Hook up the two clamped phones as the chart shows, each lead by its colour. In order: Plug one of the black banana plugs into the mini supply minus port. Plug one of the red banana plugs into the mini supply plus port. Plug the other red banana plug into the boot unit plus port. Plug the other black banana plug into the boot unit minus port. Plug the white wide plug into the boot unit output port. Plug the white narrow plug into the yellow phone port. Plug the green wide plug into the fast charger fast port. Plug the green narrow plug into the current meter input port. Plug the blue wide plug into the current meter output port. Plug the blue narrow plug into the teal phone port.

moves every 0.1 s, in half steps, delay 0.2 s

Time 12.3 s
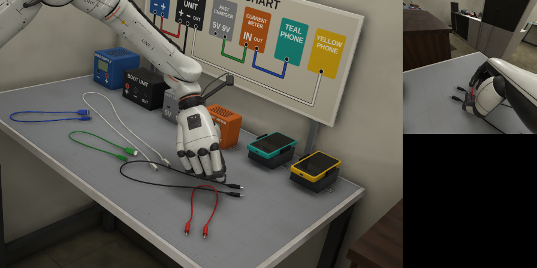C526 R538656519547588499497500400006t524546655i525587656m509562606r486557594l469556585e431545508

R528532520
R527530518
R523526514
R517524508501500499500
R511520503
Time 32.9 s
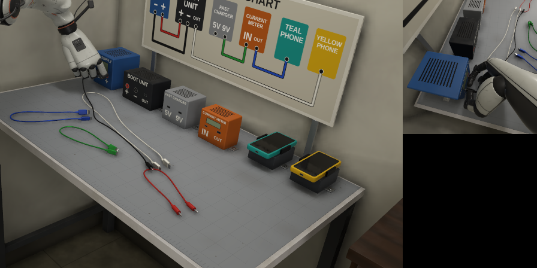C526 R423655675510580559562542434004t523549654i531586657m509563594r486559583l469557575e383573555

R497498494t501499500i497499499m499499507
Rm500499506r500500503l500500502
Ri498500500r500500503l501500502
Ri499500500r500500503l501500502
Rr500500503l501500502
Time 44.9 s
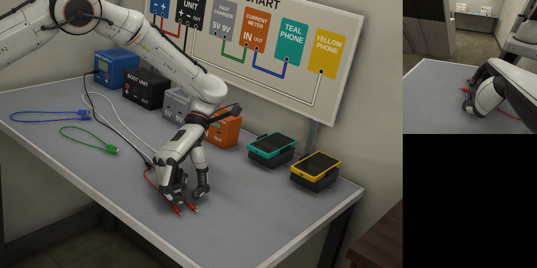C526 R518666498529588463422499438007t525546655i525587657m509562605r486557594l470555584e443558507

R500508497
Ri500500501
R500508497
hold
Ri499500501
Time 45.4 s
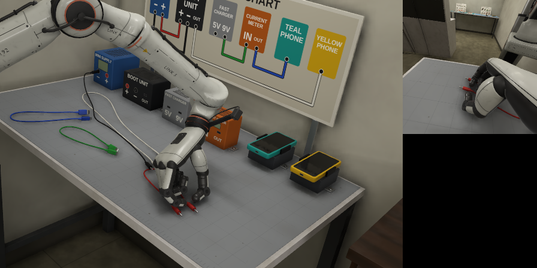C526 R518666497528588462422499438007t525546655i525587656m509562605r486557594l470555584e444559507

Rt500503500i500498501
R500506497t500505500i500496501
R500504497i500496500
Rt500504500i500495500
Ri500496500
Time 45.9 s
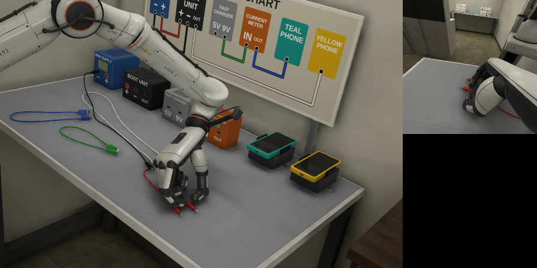C526 R518666497528588462422498438001t525550655i526583656m509562605r486557594l470555584e444559507

R500504497t499503500i500496501
Rt499503500i500496501
R500500497t500499500i500500501
R499494496t501502498i500499499m500500499r500500499
R499480496t501505497i501496497m500500496r500500496l501501497
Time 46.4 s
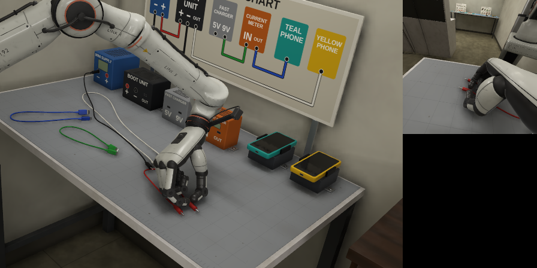C526 R518666497529588463422499438000t524553655i526579657m509562605r486557594l470555584e443559507

R499466499t501508497i501493497m500500495l501501496
R500458500t501507497m500500495r500500496
R499462499t500504498i500496498m500500495r500500496l501501497
R499478499i501496498m500500496r500500496l501501497
Rt501505498m500500496r500501496l500501497
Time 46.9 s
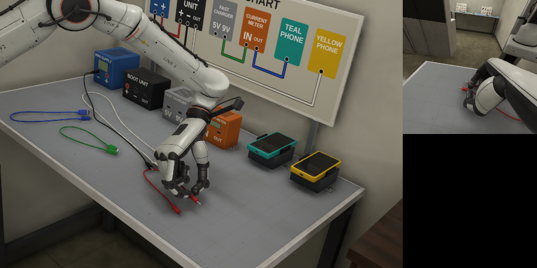C526 R518658497530588463422500437000t524553655i526579657m509562598r486557588l470557580e441555505

Rt501504498m500500496r500501496l500500497
Rm500500496r499501496l500501497
Rm500501497r499501497l500501497
R501484499503496500500r499502498
R510448496506486500500
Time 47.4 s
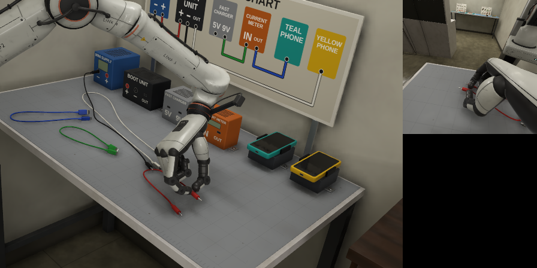C526 R518658497529588463422500437000t524553655i526579657m509562592r486558582l469559574e441554505

R517416494507478499500t500505498
R520408500507474499500t501506497i501495497m500501499r500501499
R520410506506474500500t501507497i501494497r500501498l500500499
R520410511506474500500i501493496m500501498r500501498
R520408517507474499500t501508496i501492496l500501499
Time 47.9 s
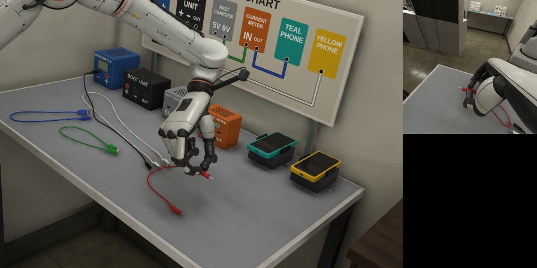C526 R523638498536590475436504423000t524553655i526579657m509564590r486560581l469559573e432542501

R521402524507472499500t501509496
R520402528507470499500t501508496
R518402535507468499500
R514404540508468500500t500506497i501494497r500501499
R510408544510470499500t500505498i501495498
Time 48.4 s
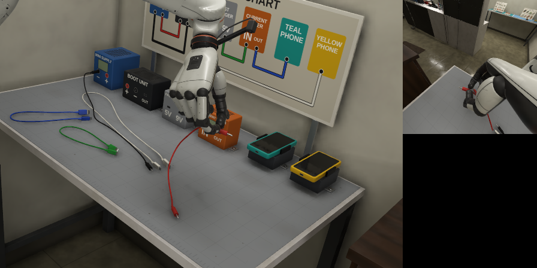C526 R529612506541591493460511409000t524553655i526579657m509564589r486561580l469560572e421533497

R507410547508470497500i501496498
R501414552508468497500t501504498m500500501r500500501
R497418557510468499500l501499501
R493420558510468499500t501505497i501495497
R487426561510468499500t501506497i501494497l501500500
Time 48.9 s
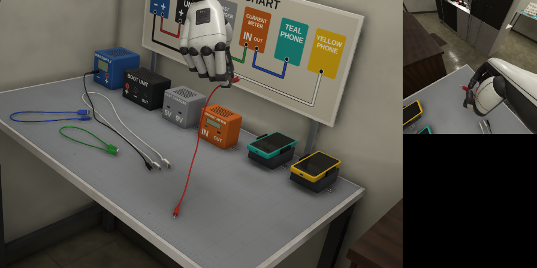C526 R531588521540591513489519402000t524553655i526578657m509564590r486561580l469559573e414529495

R479434564510470499500t501507497i501494496m500500499r499500499
R470442564510470499500t501508497i501493496
R462452566510470499500t501509496i501492496
R452458568510472499500
R445466572510472499500t501508496i501493496
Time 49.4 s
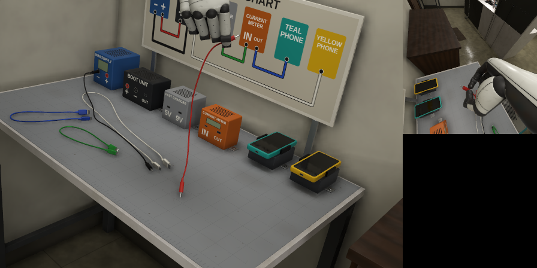C526 R524571540534589531517526405000t524553655i526578657m509564589r485561580l469559573e408526495

R438474574510474499500
R435484571510474499500t502509496i502492496
R434494569507476499500
R429502568506478500500
R428512569507480501500t501508496i501493496
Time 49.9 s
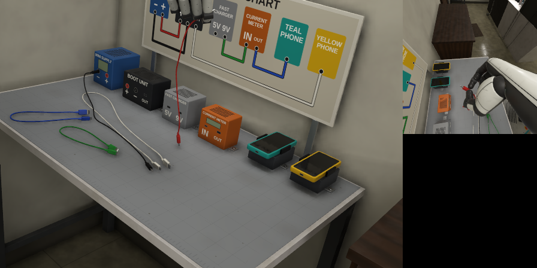C526 R508565562527586544540532414000t524553655i527578657m509564589r485561580l469559573e397522493

R428520566508482500500i501492496
R428528564507482501500i501492495
R426534562506484500500
R426542562506486500500
R429548559504488501500
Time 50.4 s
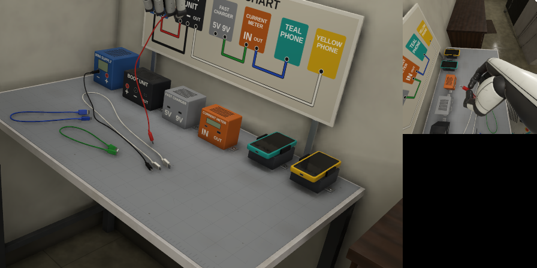C526 R488572582519583552554536424000t524553655i526578657m509564589r485561580l469559573e390520491

R432554557504488501500
R432560557504490501500
R432562554503492500500
R434564555503492500500
R434566555504492501500
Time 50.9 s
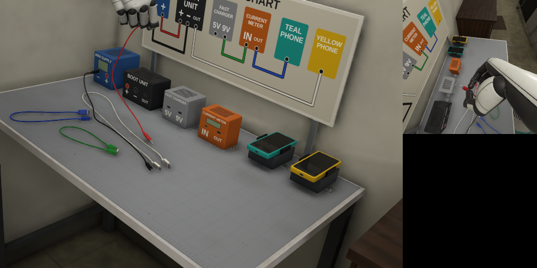C526 R470585597514582556560538430000t524553655i526578657m509564589r485561580l469559572e387519492

R436566552503492503500
R436566552501492501500
R436566552503494500500
R438566551503496500500
R442566550501496501500
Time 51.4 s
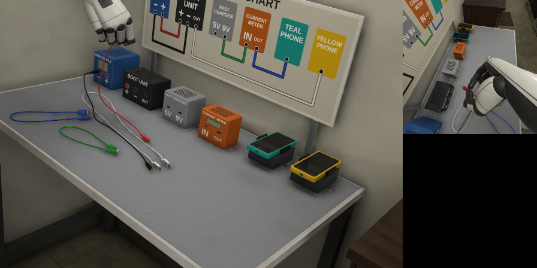C526 R451606615510581558565539435000t524553655i526578657m509564589r485561580l469559573e385522501

R445564550501496501500
R445564550
R443564548
R446564548
R445564550
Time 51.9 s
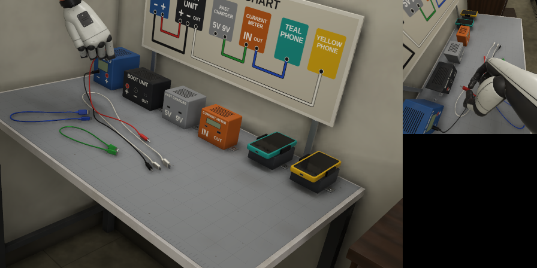C526 R435624630509581559566539436000t524553655i526578657m509564589r485561580l469559572e384528515

R446564548
R451562547
R458560542
R467556538
R477548534
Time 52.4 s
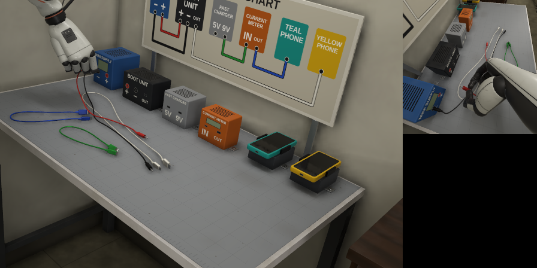C526 R421642644509581558566539436000t524553655i526578657m509564589r485561580l469559572e381538530

R487540527
R497532520
R504522513i501493497
R506514506t501507496i501494497
R504506501t501505497i501497498r500501499l500500499
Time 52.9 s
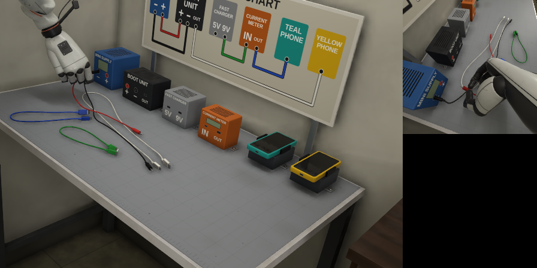C526 R418653651509581559566539436000t524553655i526578657m509564589r485561580l469559573e380546539

Rt501504498m500500501r500501500l501500500
Rr500500501l501499501
Ri500496498m500499502
R499498499
R506498506499496501500
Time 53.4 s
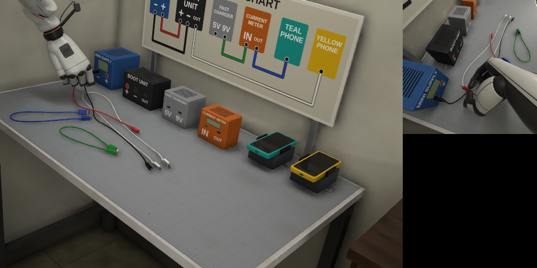C526 R418654651508580559566540437000t524553655i526579657m509564590r486561580l469559573e380546539

R521500521493488507500
R534502534489482511500
R540502540487480516500t501505498i501495498
R533502533490482513500t501506497m500501499
R518500516494490506500i501494497r500500499l500501500
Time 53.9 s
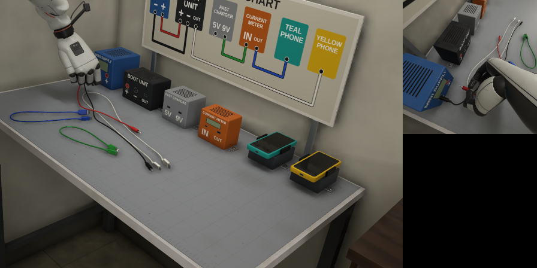C526 R423655657498584554570540441000t524553655i526579657m509563591r486561581l469559573e384551542

R504496504t501507496i501493496l500501499
Rt501507497m500500499
Rt501504498i501496498r500501499
Rl501500500
Rm500500501r500500501l501499501
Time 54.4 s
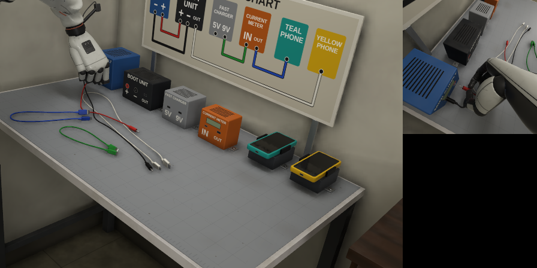C526 R426655660491586550572540443000t524553655i526579657m509564589r486561580l468559572e388557546

R499496496
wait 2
R500498497
Rm500499501l501500501
hold
R501500499
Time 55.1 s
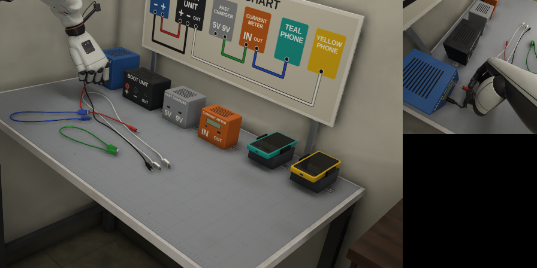C526 R426655660491586550572540443000t524553655i526579657m509563591r486561581l469559574e388556546

R506508503
R508514506
R510514507
R510510507
R508506506
R507500504
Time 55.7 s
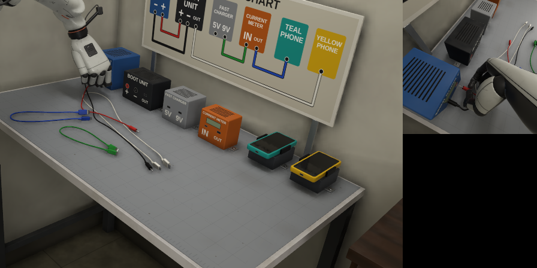C526 R428659662491586550572540443000t524553655i526579657m509563591r486561581l469559574e389560548

R506498503503502500500
R503496503504504499500
R500492500504506496500
R497488500506510494500i501495497
R497488497507512493500i501496498
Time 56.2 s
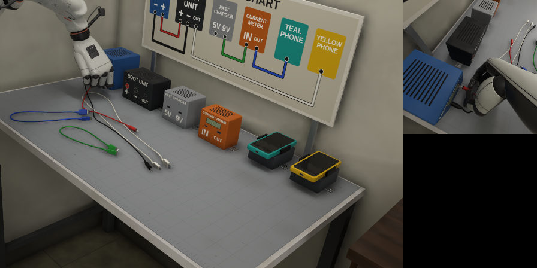C526 R430659664493585552571541443000t524553655i526579657m509563591r486561581l469559574e389561549

R497490497506512492500
R497490500506514492500i501495497m500501499l500500499
R497490500507512493500t501505498i501494497r500500499
R499492501506510494500t501506497i501493496l500501499
R500492500504508496500t501507497i501492496m500500499
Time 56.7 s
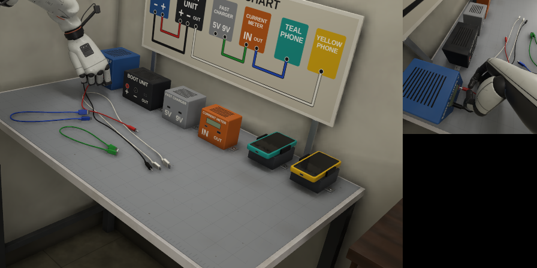C526 R430656664506582557566540437000t524553655i526579657m509564590r486561581l469559573e386560548

Rt501508496i501491495r499501499
hold
hold
R503494500
R501490501
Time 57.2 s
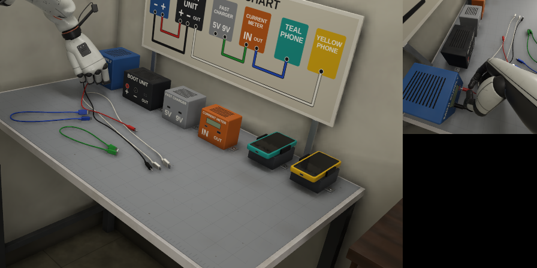C526 R430656664509581558565540435000t524553655i526579657m509564589r485561580l468559573e385560548

R503490503
R504494504
R506496503
R506496503
hold
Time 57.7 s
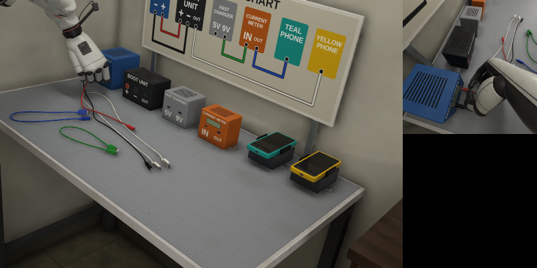C526 R430655665509581558565540435000t523553655i526579657m509564589r485561580l468559573e386560549

R501498501
hold
hold
hold
hold
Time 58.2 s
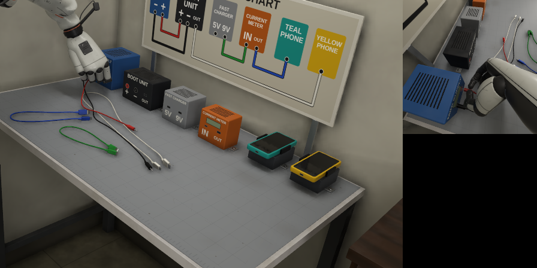C526 R431654665509581558565540435000t523553655i526579657m509564589r485561580l468559573e386561549

Rt502505498i501495497
Rt500501500i500499500
Rt500499500i500501500
Rt500498500i500502500
Rt500497500i500503500
R500498497t500495500i499505500m500499505r500498503l501498503
Rt500497500m500499508r500498504l500498504
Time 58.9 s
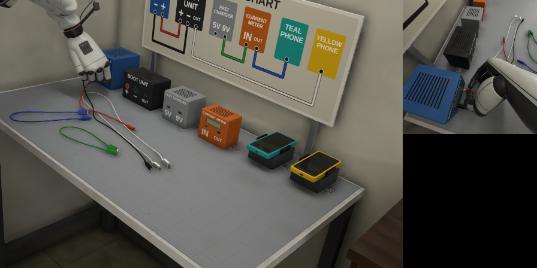C526 R431654666509581558565540435000t523551655i526580657m509564589r485561580l468559573e386561549

Rt501499500m500500508r500497509l501497508
Rm500500504r500499506l501499505
Rm499500503r500500505l501500504
Rm499500503r500500503l501500502
R499502499m500500503r500500503l501500502
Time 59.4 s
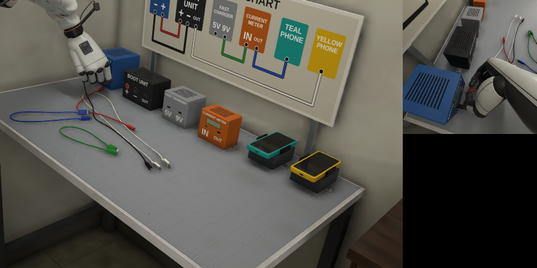C526 R431654665509581558565540435004t524548655i525585657m509563598r485558589l469556580e386561549

R497504500m500500503r500500502l501500502
R496506499m500500503r500499502l500500502
R496502499m500500503l500499502
R499500499m500500503r500499501
hold
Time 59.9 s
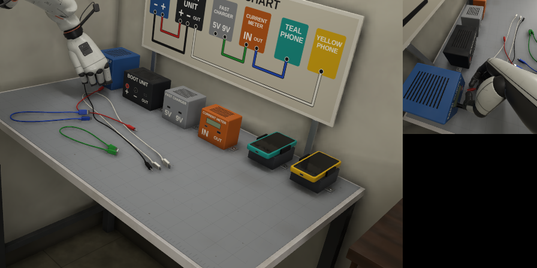C526 R430656666509581558565540435004t524548655i525585657m509562603r486558593l469556584e386562550

Rl501500500
hold
R499498496497496497500t500498499i500502499
R499500493493484490500
R499500490492476483500
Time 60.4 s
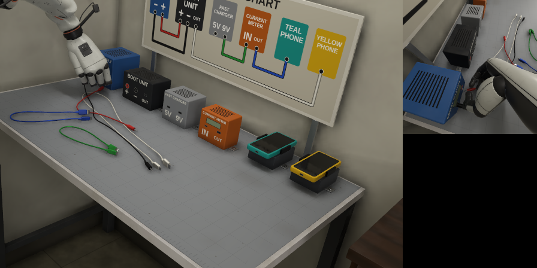C526 R430656666509581558566538435004t524548655i525586657m509562605r486557593l470555585e386562550

R499500490490474482500
R499502490490474482500
R500504489490472482500
R499502490490474482500
R499502490489474480500
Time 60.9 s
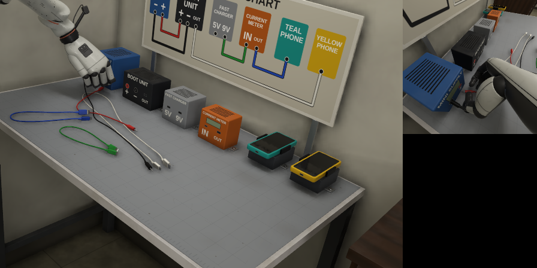C526 R430658664509585552584522450007t524546654i525587656m509562605r486557593l470555585e384559548

R499502490489474480500
R500500489490474482500
R499500490493478484500
R499500493497488492500
hold
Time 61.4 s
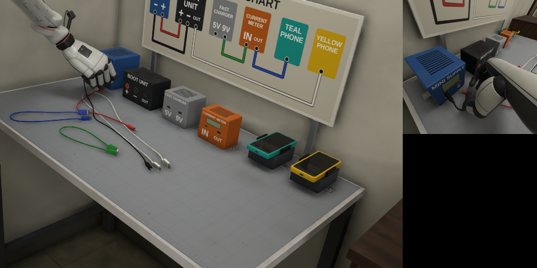C526 R431659661511588545596501474007t524546654i525587656m509562605r486557593l470555585e382554545

hold
R501512501
R503526506
R503528506
R501522504
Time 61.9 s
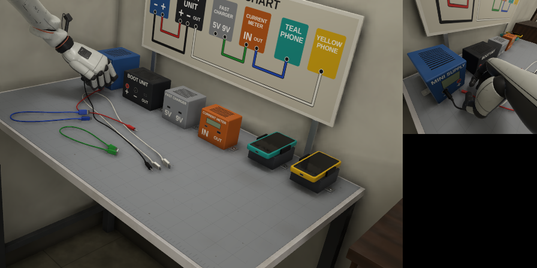C526 R431662662512588545597500475007t524546654i525587656m509562605r486557593l470555585e382556547

R500516503
R500514500t500500501
R500510500
hold
R500502497
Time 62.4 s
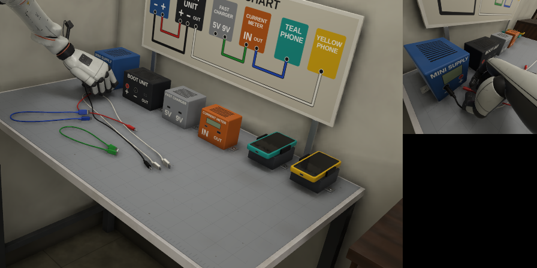C526 R431667663512588545597500475007t525546655i525587656m509562605r486557593l470555585e382560549

hold
hold
Rt499500500
hold
R500504497
R500506497t498500500
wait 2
R501504501t499504500i500496500
R503502503
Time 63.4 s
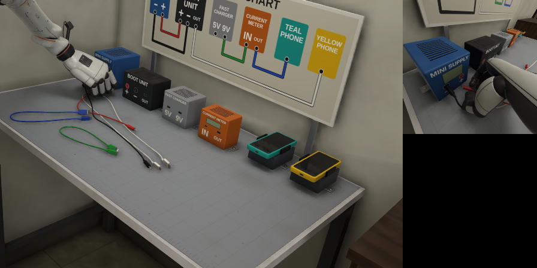C526 R431667663512588546597500475007t525546654i525587656m509562605r486557593l470555585e382560549

Rt500504500i501495500
R501502499i501495500
Rt499503500i500495500
Ri500495500
Rt499503500i500495500
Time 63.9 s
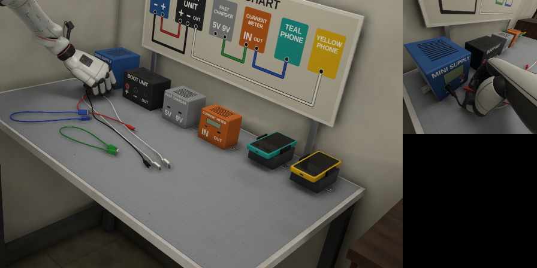C526 R431667664511588546597500475000t525551654i526580657m509562605r486557593l470555585e382560549

Rt499499500i500501500
R501498499t500503499i501497498m500500499l500500499
R499492496t500506498i501494497m500500496r500500496l500500497
R489476486t500509497i501491496m500500495l501501496
R482460476t501505498i501495498m500500495r500500496l501501496
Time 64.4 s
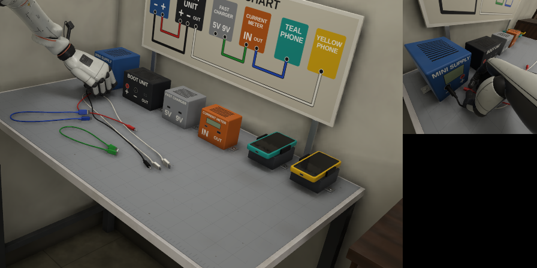C526 R431667664512588545597500475000t525552654i526577656m509562603r486557592l470555583e382560549

R479452473t501505498m500500496r500500496l501501496
R479458476m500500496r500501496l501501497
R486472486t501507497i501494497m500500496r500501496l501501497
Ri501493496m500500496r500501496l500501497
Rt501508496i501492496m500500496r500501496l500501497
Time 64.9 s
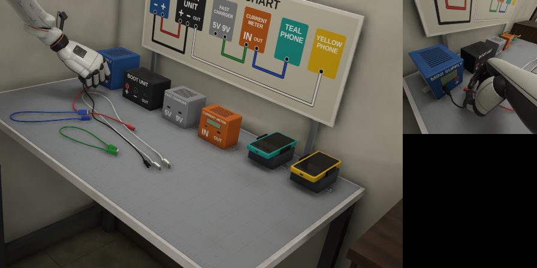C526 R427657658512588546597500475000t525552655i527577657m509562596r486558586l470557578e380552544

Rt500506497i500495497m500500496r500501496l500501497
Rt500503498i500497498m500501497r500501497l500501498
R499498496503510508500r499502499
R499498496507522516500m500501500
R499496496510526518500t501504498i501496498
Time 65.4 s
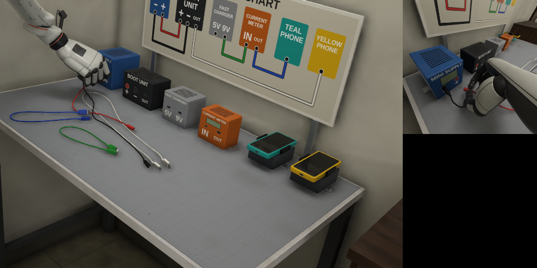C526 R426657658511588546596503472000t524552654i526577656m509563590r486559580l469559573e380552543

R497496497508526520500t501505498
R499494499508526520500t500506498i501495498m500500499r500501499
R499494499507526518500i501494497
R499496499507524518500t501507497i501493496
R499496499510524518500t501508496i501492495l500500499
